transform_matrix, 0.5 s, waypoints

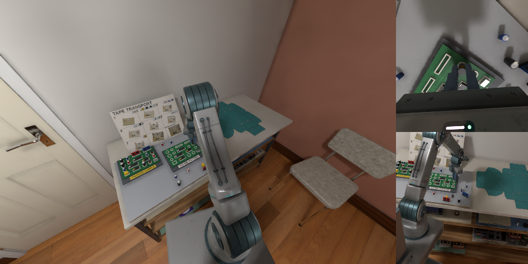R 596 -3 57, 0 0 -100, -53 -85 0, 15. Base. Camera 3 128 727, 70 -20 -69, -27 -96 0
matrix: 0.846 -0.533 0.000 0.596 -0.533 -0.846 0.002 -0.003 -0.001 -0.002 -1.000 0.057; gripper: 0.015
base: 0.000 0.000 0.000

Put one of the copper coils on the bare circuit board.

matrix: 0.846 -0.534 0.007 0.595 -0.534 -0.846 0.001 -0.003 0.005 -0.005 -1.000 0.050; gripper: 0.000
base: 0.000 0.000 0.001
